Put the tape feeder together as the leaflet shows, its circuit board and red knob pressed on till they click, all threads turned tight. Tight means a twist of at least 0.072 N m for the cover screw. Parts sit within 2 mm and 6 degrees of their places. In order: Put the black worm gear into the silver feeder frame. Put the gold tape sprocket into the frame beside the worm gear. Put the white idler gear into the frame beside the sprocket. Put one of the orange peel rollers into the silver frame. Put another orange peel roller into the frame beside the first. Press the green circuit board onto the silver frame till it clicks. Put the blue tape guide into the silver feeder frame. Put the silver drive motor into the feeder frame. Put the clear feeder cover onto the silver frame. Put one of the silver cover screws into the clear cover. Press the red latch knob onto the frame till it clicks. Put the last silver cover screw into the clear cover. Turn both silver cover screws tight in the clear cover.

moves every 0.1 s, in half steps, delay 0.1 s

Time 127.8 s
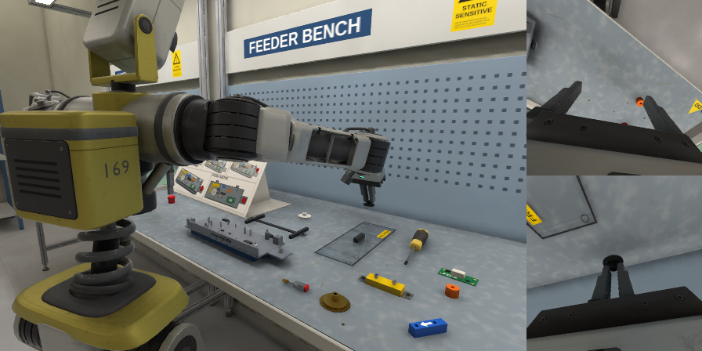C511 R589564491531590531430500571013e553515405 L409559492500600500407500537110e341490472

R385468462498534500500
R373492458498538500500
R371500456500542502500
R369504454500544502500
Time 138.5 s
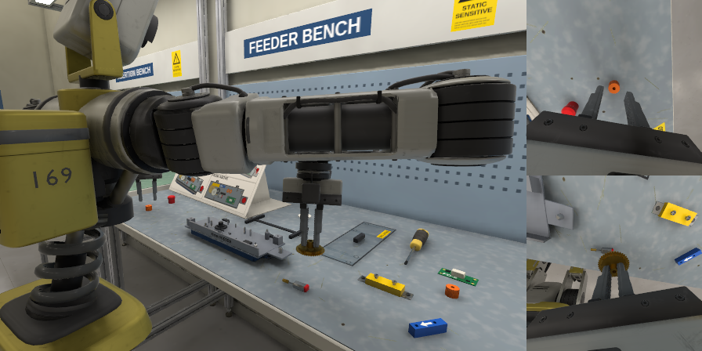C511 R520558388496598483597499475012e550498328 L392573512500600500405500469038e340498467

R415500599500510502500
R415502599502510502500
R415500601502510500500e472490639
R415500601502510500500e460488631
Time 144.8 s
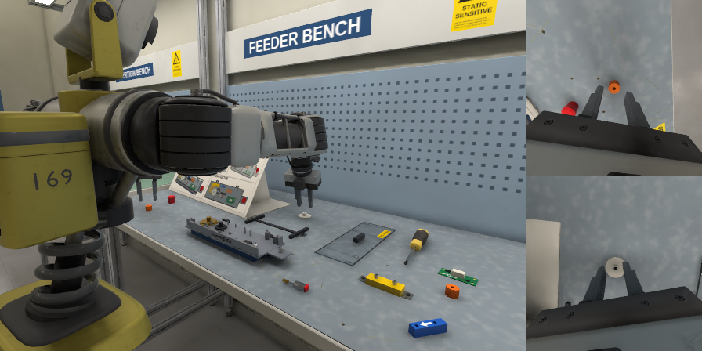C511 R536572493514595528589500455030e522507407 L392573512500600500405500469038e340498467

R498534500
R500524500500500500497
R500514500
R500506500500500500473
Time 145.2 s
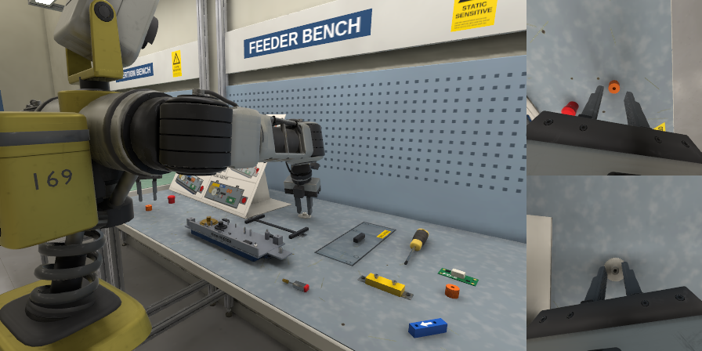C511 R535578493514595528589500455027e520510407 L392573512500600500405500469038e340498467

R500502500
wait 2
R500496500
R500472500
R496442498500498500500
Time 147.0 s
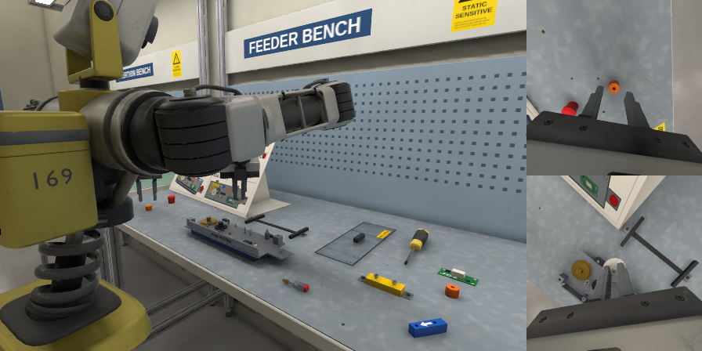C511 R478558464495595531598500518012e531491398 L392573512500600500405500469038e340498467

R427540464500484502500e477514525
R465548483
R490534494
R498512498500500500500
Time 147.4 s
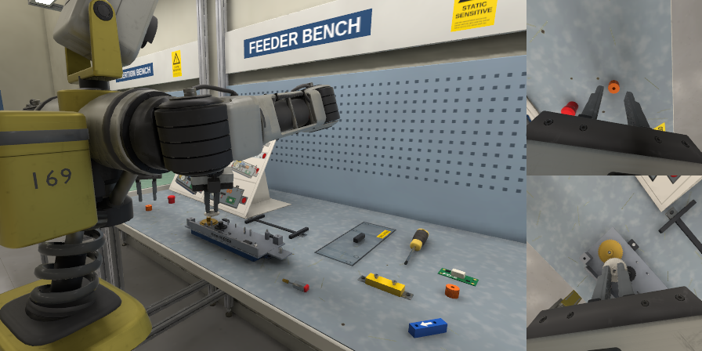C511 R461565456490595529595500531012e526493403 L392573512500600500405500469038e340498467

hold
R500500500
hold
R500502500
R502506500
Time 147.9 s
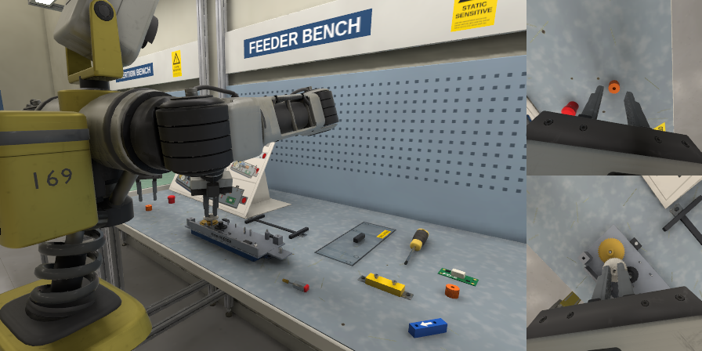C511 R461567455490595529595500531012e525494404 L392573512500600500405500469038e340498467

R502512498
R502516500
R500516500
R500516500
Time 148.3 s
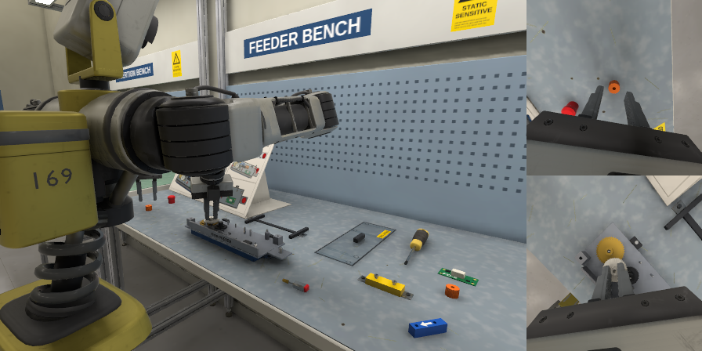C511 R461570455490595529595500531012e526496404 L392573512500600500405500469038e340498467

R500514500
R500510500
hold
hold
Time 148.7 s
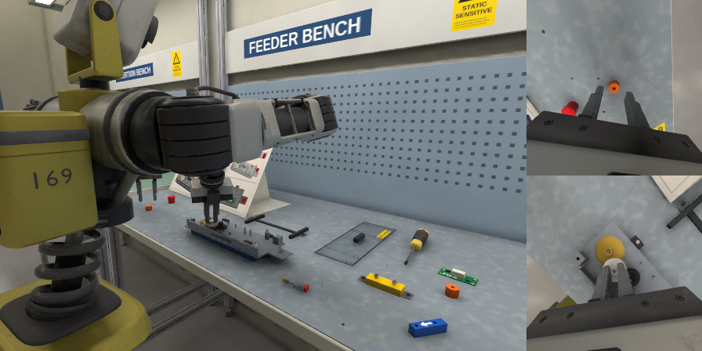C511 R461572455490595529595500531012e525497404 L392572512500600500405500469038e340498467

R500502500500500500510
hold
hold
hold
R502484500
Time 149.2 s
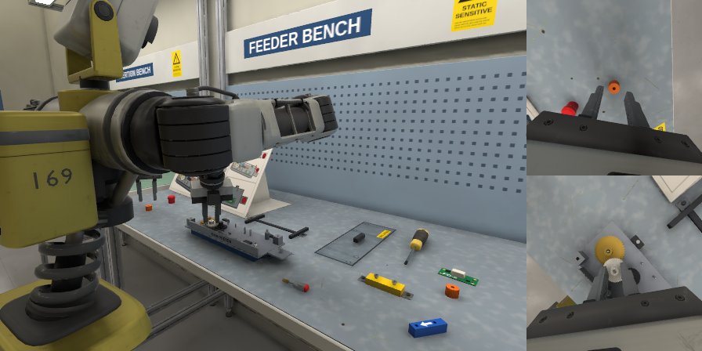C511 R461572455490595529595500531022e525497404 L392573512500600500405500469038e340498467

R506458498
R531444481498498498500
R571450458496496498500
R602468441496496498500e575474410
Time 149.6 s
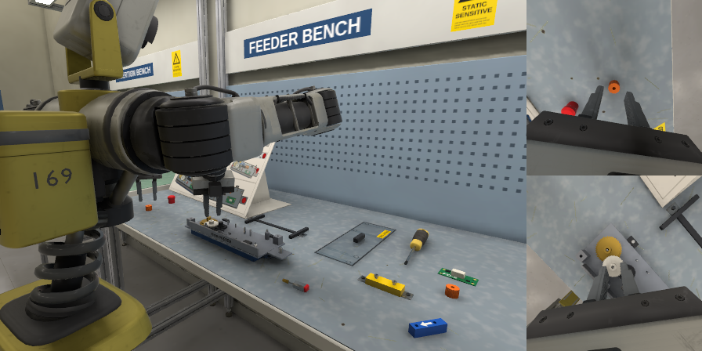C511 R464565454491595529595500531022e528493401 L392573512500600500405500469038e340498467

R616486432494494498500e575484394
R618498430492494498504e566496386
R620502430490494496500e556506382
R622502428490492496503e542506381
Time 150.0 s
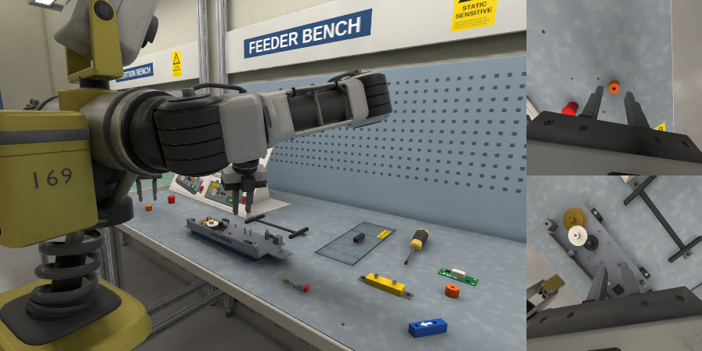C511 R488560440491596525594500535026e544490378 L392573512500600500405500469038e340498467

R622502428490492496500e532506377
R620502428490492496500e520512381
R620502428490492494500e509518394
R622502430490492494505e501518402
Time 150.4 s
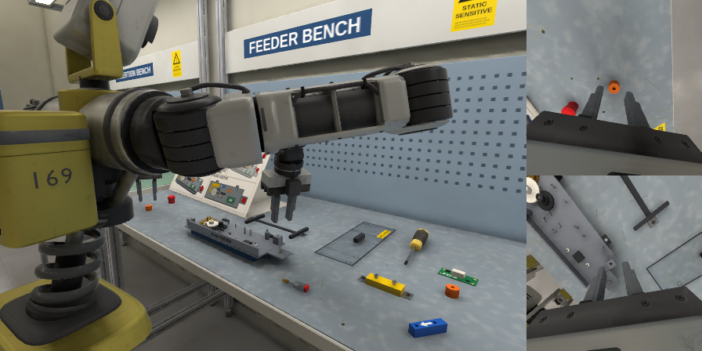C511 R514560424492598518592500540029e551492352 L392573512500600500405500469038e340498467

R624502428490492494500e493512414
R624502428490492494503 L500500500
R622502428490492494500
R622502428490492494500
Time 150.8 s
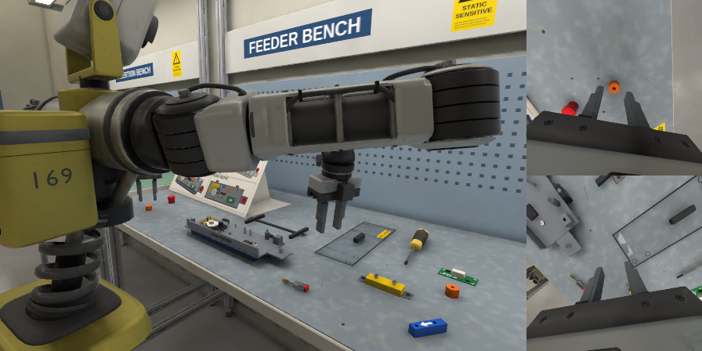C511 R540560409494599511589500546037e550495332 L392573512500600500405500469038e340498467

R622500430490492494500
R622500430492492494500
R624502430492494494500
R620512430492494494500
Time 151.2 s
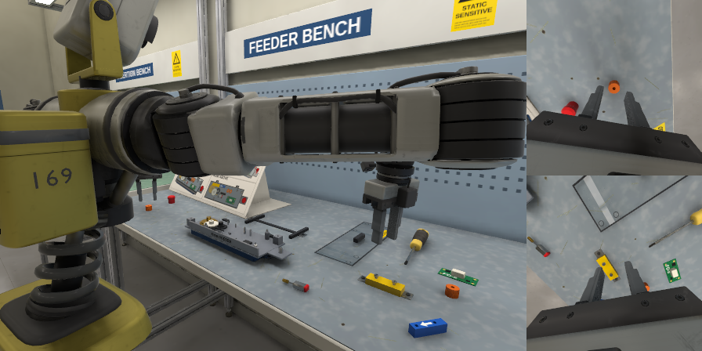C511 R566560394497600505586500551037e548498322 L392572512500600500405500469038e340498467

R612528434494494496500
R585546451496496496500e502498514
R545558475e506500516
R518546493
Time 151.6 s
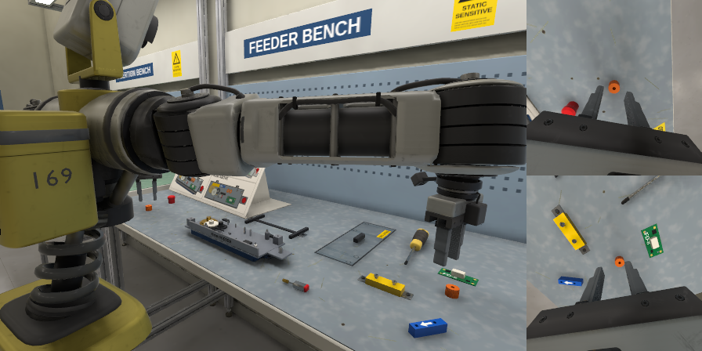C511 R589566380499600501584501554037e548499322 L393572512500600500405500469038e340498467

R504524498
hold
hold
hold
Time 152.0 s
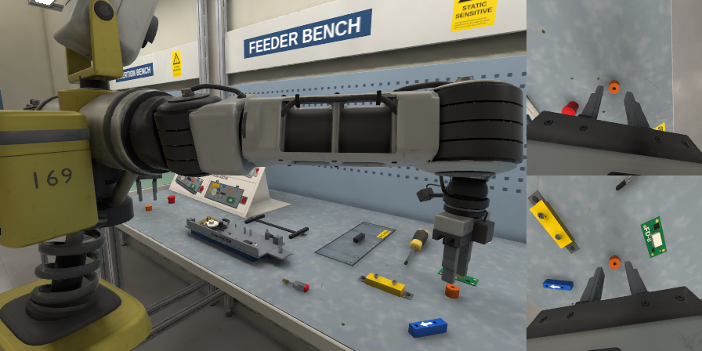C511 R591572379500600500584500555037e549500323 L392572512500600500405500469038e340498467

R500516500
R500532502498500500500
R502536502
R502528500500500500497
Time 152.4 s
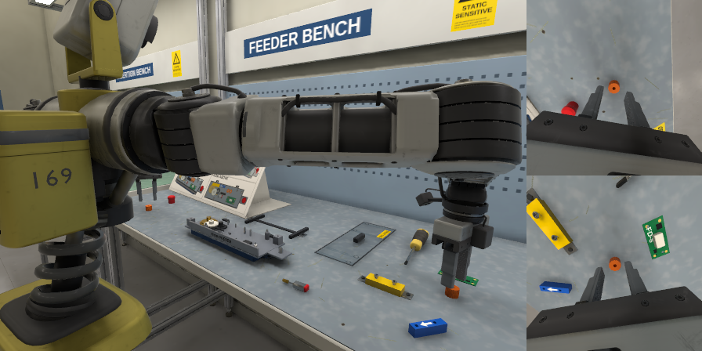C511 R591576379500600500584500554037e549500324 L392572512500600500405500469038e340498467

R500518498
R500508500500500500466
hold
hold
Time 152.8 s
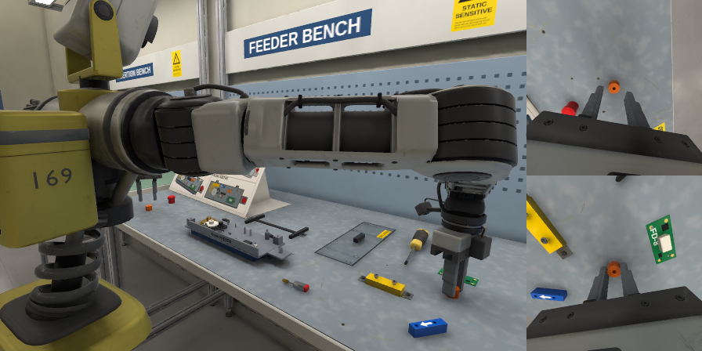C511 R591580379500600500584500554020e549501326 L392572512500600500405500469038e340498467

hold
R500496500
R500474500
R496448502
R482420509
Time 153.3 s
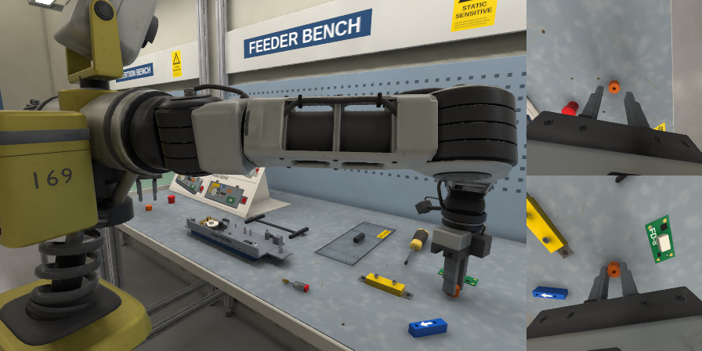C511 R591578379500600500584500555020e549501325 L393572512500600500405500469038e340498467

R465406521
R433428538
R406462555
R394484563
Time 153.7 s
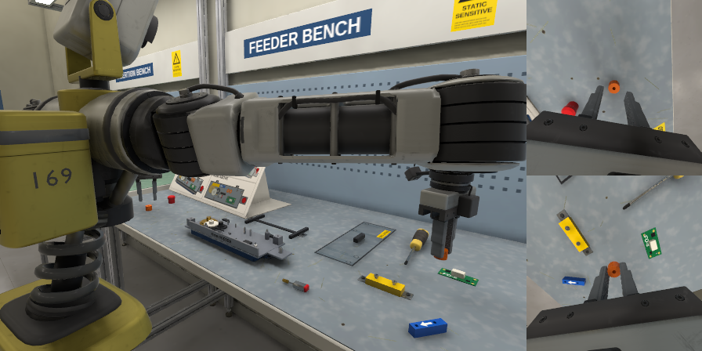C511 R583561384500600500584500554020e548499321 L392572512500600500405500469038e340498467

R390496565e507484526
R388502564
R388500564
R388500564
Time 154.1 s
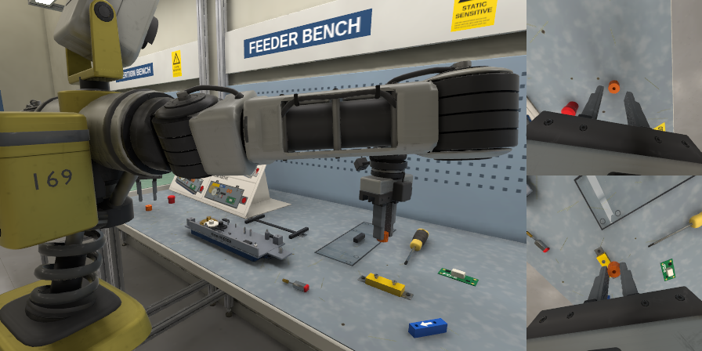C511 R560559398501600499584500554020e549496327 L392573512500600500405500469038e340498467

R388500566
R388502566e507476584
R388502564e501474592
R390500563e493478600
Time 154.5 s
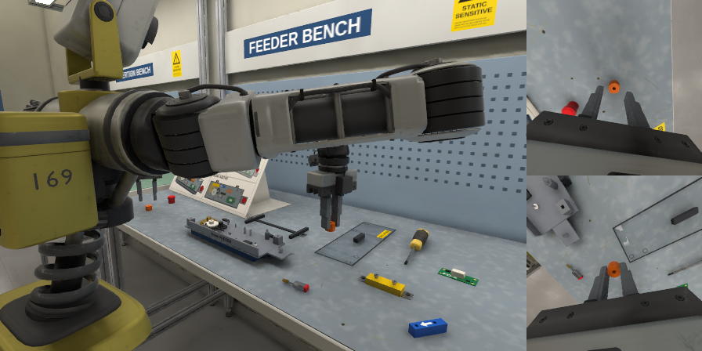C511 R535559412500600499584500555020e552492343 L393572512500600500405500469038e340498467

R390500563
R390500563
R390502563
R396512561
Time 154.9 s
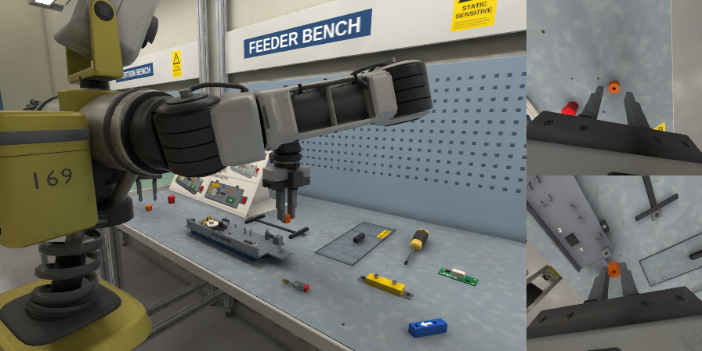C511 R511559426500600499584500555020e548488367 L392573512500600500405500469038e340498467

R406526555e453506598
R439540534e466510563
R474546515
R496530504
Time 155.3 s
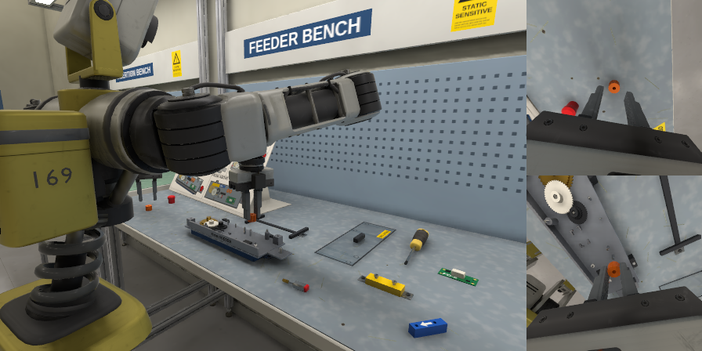C511 R491564437500600499584500554020e539489387 L392573512500600500405500469038e340498467

hold
hold
hold
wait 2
R502502500
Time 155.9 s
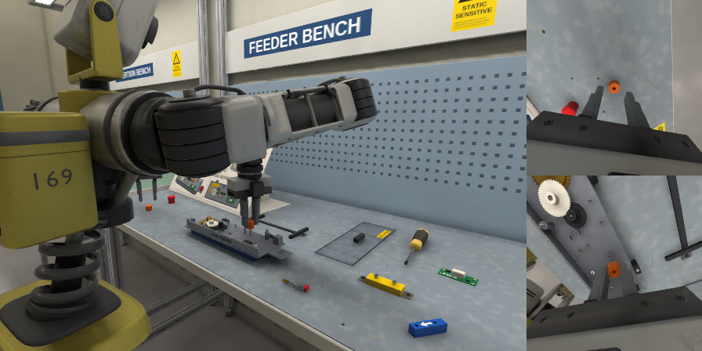C511 R491568437500600500584500554020e539491388 L392572512500600500405500469038e340498467

hold
hold
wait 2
R500504500
R500512500
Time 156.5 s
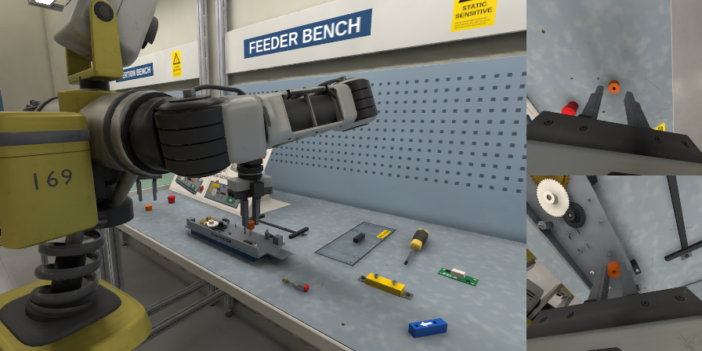C511 R491568437500600500584500554020e539491388 L392572512500600500405500469038e340498467

R500518500
R500520500
R500518500502500500500
R500514500
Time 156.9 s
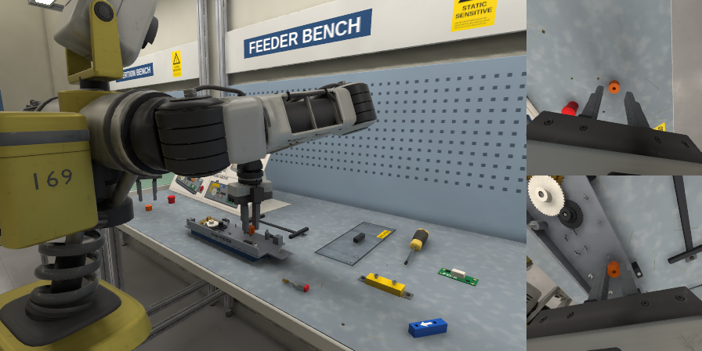C511 R491572437500600500584500555020e539493389 L392572512500600500405500469038e340498467

R500510500
hold
R500502500
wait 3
R500500500500500500511 L500516500
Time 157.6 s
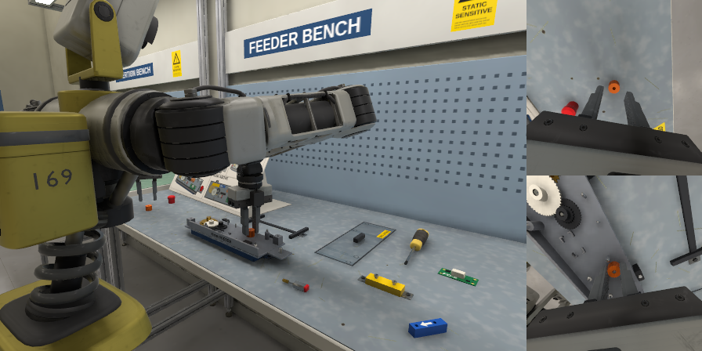C511 R491574437500600500584500554020e539494389 L392572512500600500405500469038e340498467

L500532500
L500536500
R502496500 L502528500500500500497
R504474500 L502516500
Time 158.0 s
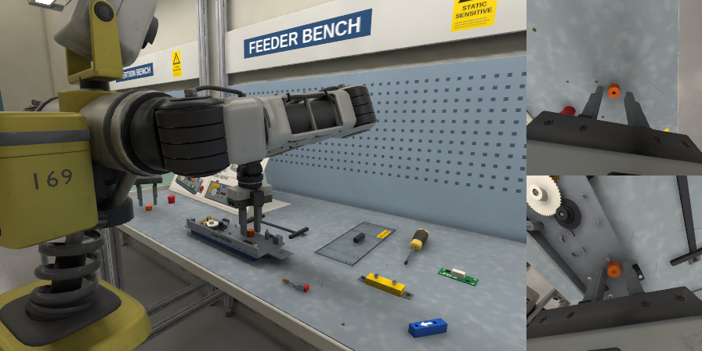C511 R491574437500600500584500554031e539494389 L392578512500600500405500469038e341499468

R510450498 L500508500500500500463
R542440485
R579444472498498500500
R605466463498496500500
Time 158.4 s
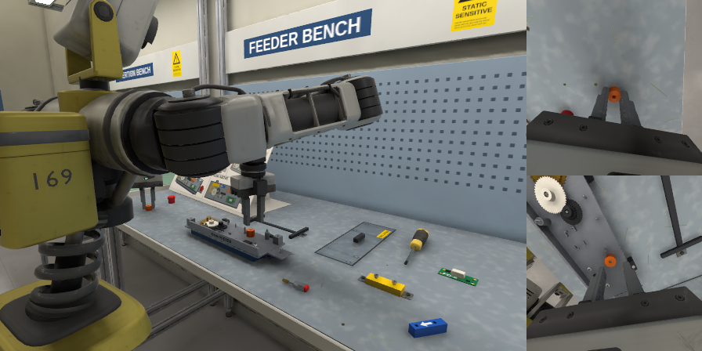C511 R495565436500600501584500555031e541490384 L393580512500600500405500469020e341500469

R615488458500494500500e537498405 L500496500
R621500456500494500500 L500474500
R621502456500494500500 L502446498
R621502454500494498500 L516418488500498500500
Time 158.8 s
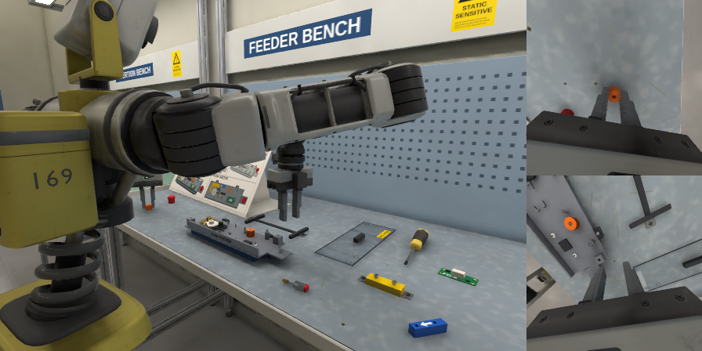C511 R519560427500600500582500558031e549489363 L393578512500600500405500469020e341499468

R621500454498492498500 L535406473500496502500
R621500456498492500500 L565430452500494502500e516472509
R621500458500492500500e500504448 L590464433498494500500
R623500456500494498500 L600486425498492500500
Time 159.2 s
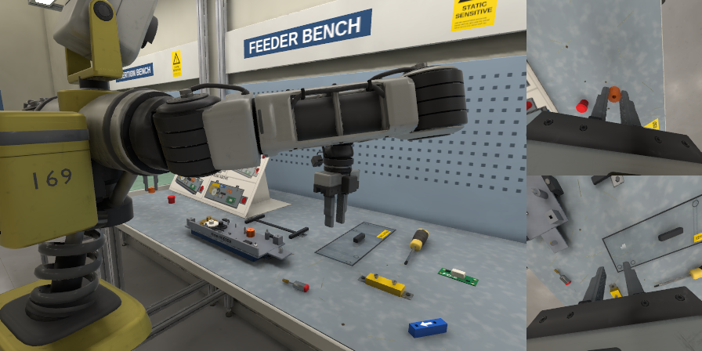C511 R546560417499600500578500562031e552493347 L400561506500600501406500466020e341495468

R621500456500494498500 L602496423500492500500
R621502456500492500500 L604500423500492500500
R621500458500492500500 L604500423498490498500
R621500458500494498500 L604502423498490498500e591478531
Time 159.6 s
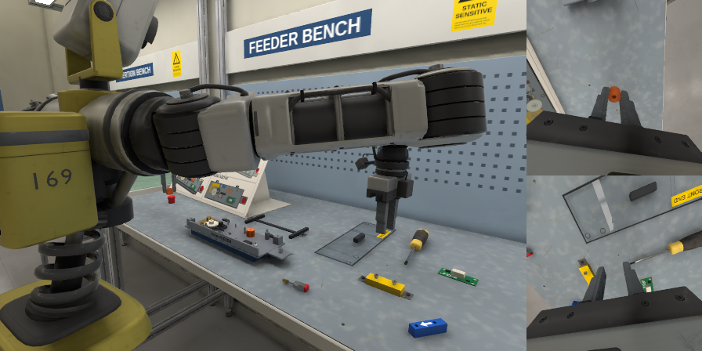C511 R573561408499600500575500566031e552495340 L423559490499600501408499461020e354490475

R619504458500494498500 L602502423500490498500e603476525
R609526463 L602500423500490498500
R591548469500496498500 L604500423500492498500
R555556482 L604500423500492500500
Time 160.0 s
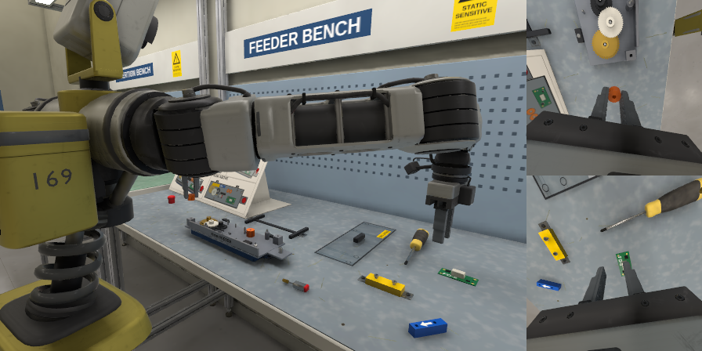C511 R598563398499600500573501569031e552497344 L445559473500600500411500454020e376486481

R520554495 L604500423500492500500
R502534502 L602500423500492498500e617494480
R500512504 L600502423498492498500e615498470
L598512427500494498500e607508465
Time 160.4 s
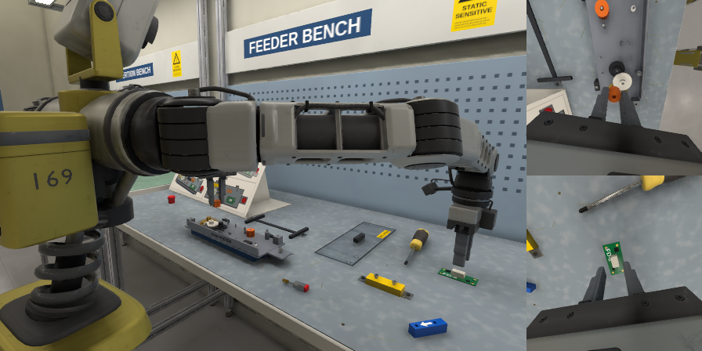C511 R606573396500600500572500570031e552502349 L468559455499600500414500449020e403485479

L588526435500496498500e599516459
L557540458e563522472
L525546483e530530489
L506530498
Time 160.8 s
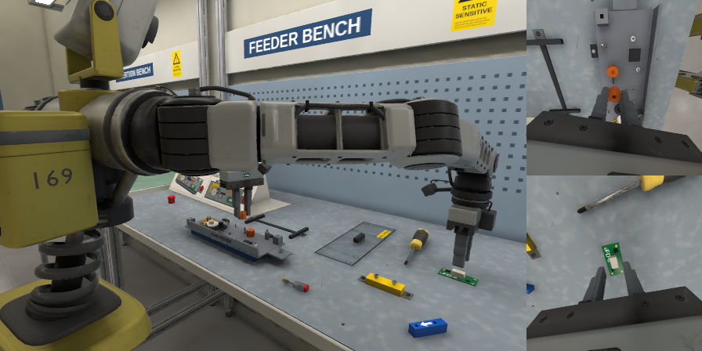C511 R606573396500600500572500570031e552502350 L486564442499600500416500446020e424488471

L500510502
hold
hold
hold
L500500500
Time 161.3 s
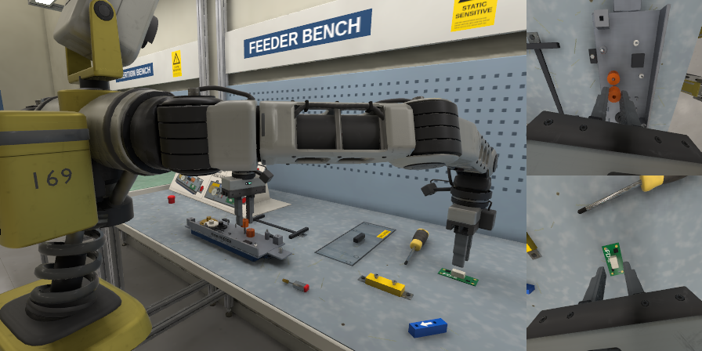C511 R606573396500600500572500570031e552502350 L487568441500600500416500446020e425491471

hold
R498500500
hold
R500500500
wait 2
L500502500
L502504500
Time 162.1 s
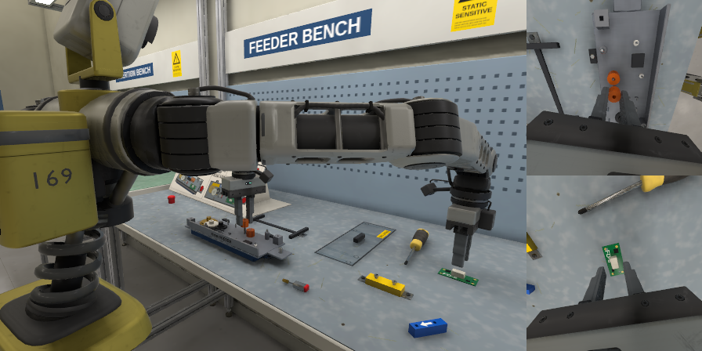C511 R605573396500600500572500570031e552502350 L487568441500600500416500446020e425491471

L502512500
L500518500
L500520500
L500518500
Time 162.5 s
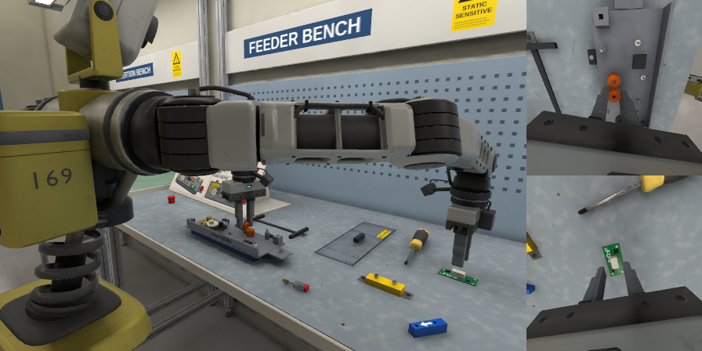C511 R605573396500600500572500570031e552502350 L487571441500600500416500446020e425492471

L500514500
L500510500
hold
L500502500
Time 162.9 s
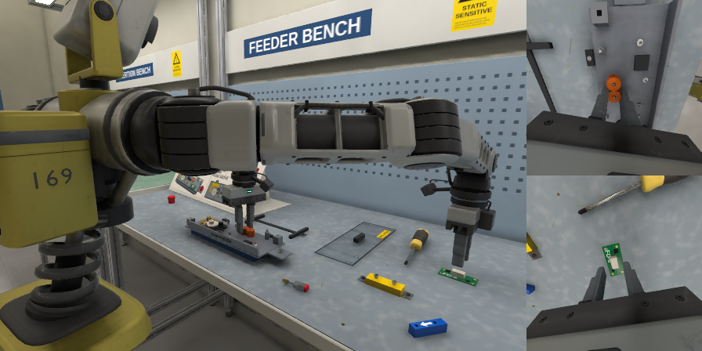C511 R605573396500600500572500570031e552502350 L487574441500600500416500446020e426494471

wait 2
R500518500 L500502500500498500511
R500534500
R500536500
R500526500500498500496 L500494500
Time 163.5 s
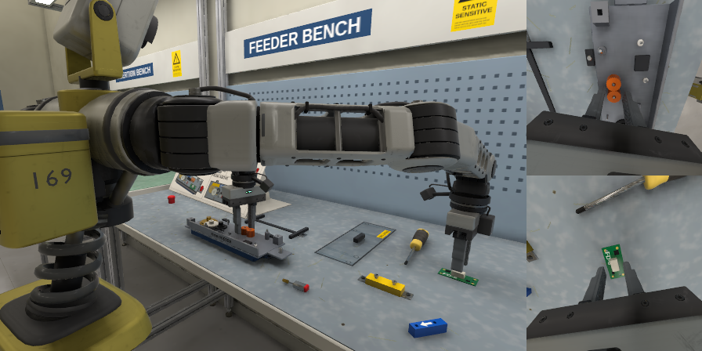C511 R605577396500600500572500570031e552504350 L487574441500600500416500445031e426494471

R500516500 L498472502
R500508500498500500469 L494450508
L471440535
L446446564498496500500
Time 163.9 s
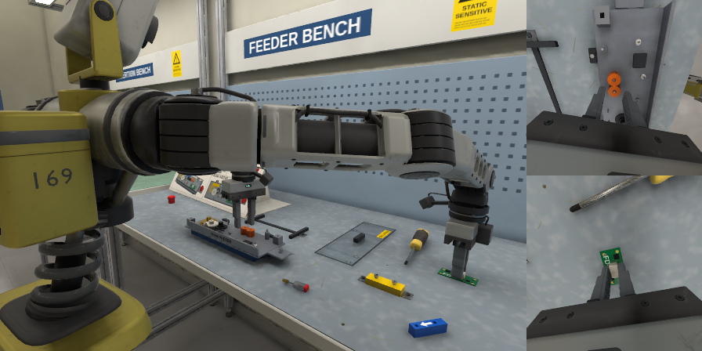C511 R605581396500600500571500570013e552506352 L486568442500600500416500445031e424491471

L429466584496494498500
R500496500 L421488595496494498504e393494535
R500472500 L417500597496492498500e391500527
R498444502 L417502597496492496504e391508519
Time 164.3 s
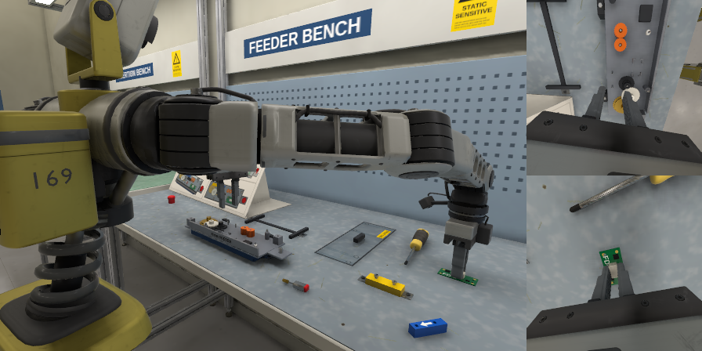C511 R605581396500600499571501570013e552506352 L472561459502600498418500442035e404487479

R480416505 L417500597496492496500e398512511
R454404509 L417500597494490498503e408514503
R419428519 L419500597494490498500e418512497
R389464527500498500500 L419500597496490496503
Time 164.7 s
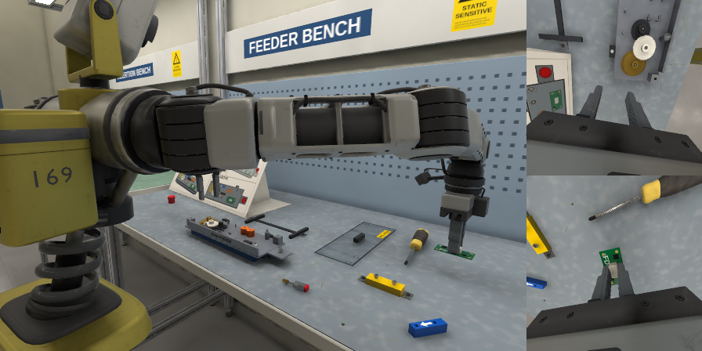C511 R601564397500600500571500570013e552498345 L454561480505600494423500437042e381489482

R375488532e495486462 L419500599498492496500
R371498532500498502500e495488476 L417502597496492498500
R369502532 L419500597496490498500
R371502532500498502500 L419500599496490496500
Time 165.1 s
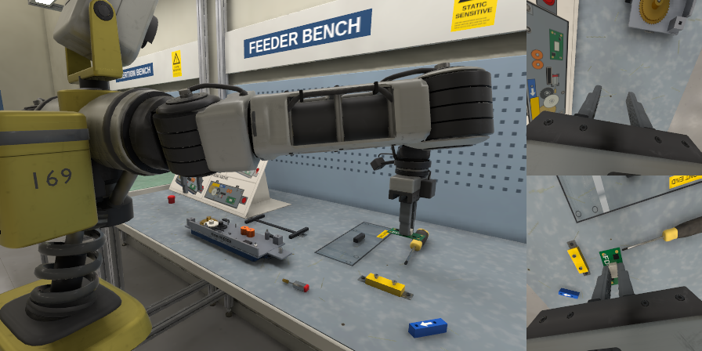C511 R575559404501600500570499571013e551494336 L436561502508599491427500432045e366492480

R371502532 L419500599498492496500
R369504532500498504500 L419502597498494498500
R369502534e501486548 L423510592498494498500e510510506
R369502534500498502500e500480562 L431524584e524514509
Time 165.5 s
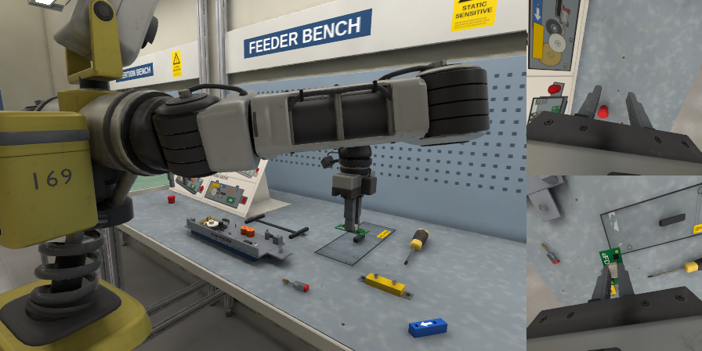C511 R547559411501600500569499572013e551494339 L418561523512599489431500427045e361496479

R369502532500496500500e496482576 L454538557500498500500
R371502532e493486584 L479544527
R371502532500498502500e485486597 L496530508
R371504532e475486605
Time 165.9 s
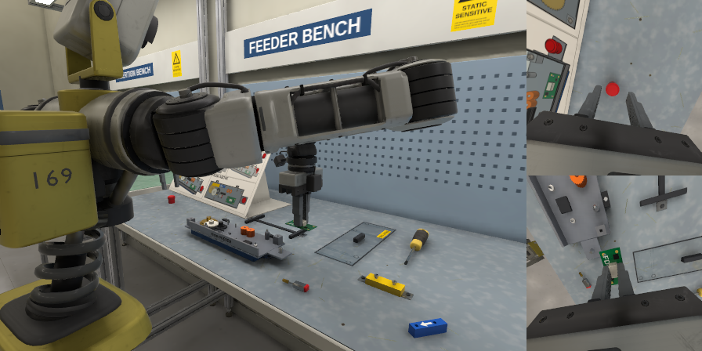C511 R518559418501600500568499573013e551489355 L407568536513598488433499426045e366500480

R377518530e467494607 L502502500
R393534525500498502500
R432546516 L500500500
R470550507
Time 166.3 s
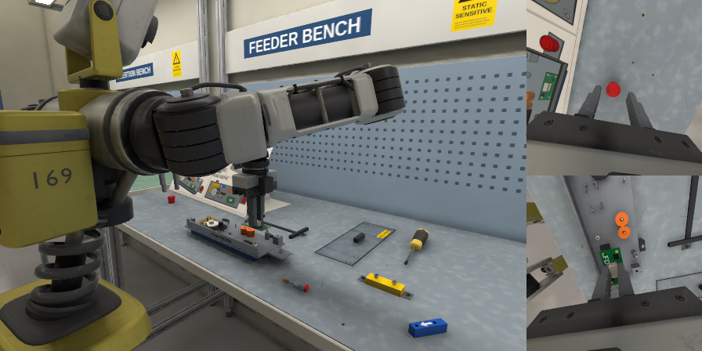C511 R492563424501600500567500574013e544488378 L407569536513598488433500426045e366501480

R494534502
hold
hold
R500500500
